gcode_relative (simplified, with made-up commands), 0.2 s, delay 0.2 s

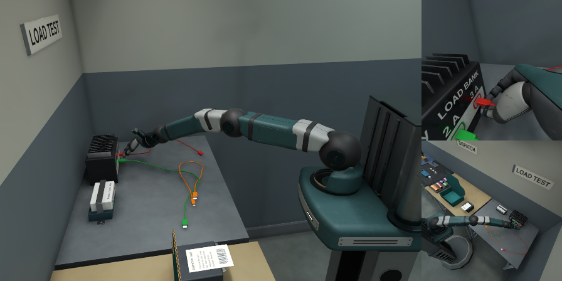R 809 -446 55, 73 16 -67, 21 -98 0, 4, tips 14 33 124, 16 60 126, 7 45 63. Base. Camera 426 793 705, 0 -90 -43, -100 0 0

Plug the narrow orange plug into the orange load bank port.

G91 G1 X-7.2 Y-1.8 Z13.5 A0.0 B0.0 C-0.5 S14.4
M100 (thumb) 0.5 1.3 0.0
M100 (index) 0.3 -1.5 0.4
M100 (middle) 0.0 -0.3 4.2
